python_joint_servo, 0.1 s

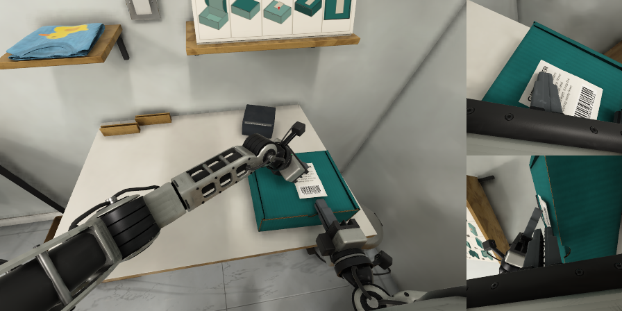R joints -15 62 -62 122 -78 -70 29, 307 -259 884, 98 -3 -17, -17 1 -99, 4. L joints 44 -12 -67 60 -129 43 -21, 434 -261 880, 18 -74 -65, -97 -23 0, 0. Torso joints 479. Base. Head -8 50. Camera 115 -10 1348, 64 -9 -77, -14 -99 0
right.servo_j([-0.256, 1.086, -1.076, 2.132, -1.355, -1.223, 0.499])
right.gripper.move(0.004)
left.servo_j([0.769, -0.210, -1.178, 1.054, -2.247, 0.752, -0.358])
left.gripper.move(0.000)
torso.move(0.479)
base.move(0.000, 0.000, 0.000)
head.move(-0.139, 0.874)

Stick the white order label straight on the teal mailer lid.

right.servo_j([-0.257, 1.089, -1.076, 2.133, -1.355, -1.224, 0.501])
right.gripper.move(0.007)
left.servo_j([0.769, -0.214, -1.181, 1.039, -2.246, 0.755, -0.362])
